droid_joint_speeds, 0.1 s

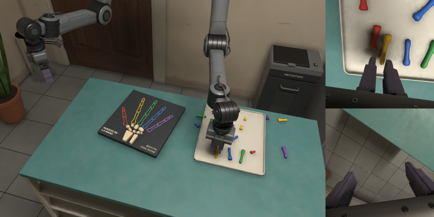R joints 29 3 0 79 9 -108 22, 584 -276 187, 0 1 -100, 52 85 1, 94. L joints 16 8 25 74 15 -91 -30, 471 477 49, 0 0 -100, -19 98 0, 18. Torso joints 573. Base. Camera 1099 608 892, -60 -36 -72, -51 86 0

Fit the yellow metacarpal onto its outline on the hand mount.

[0.00, 0.00, 0.00, 0.00, 0.00, 0.00, 0.00, 0.00, 0.05, 0.03, 0.05, -0.11, -0.03, 0.05, -0.03, 0.81, 0.000, 0.000, 0.000, 0.00]
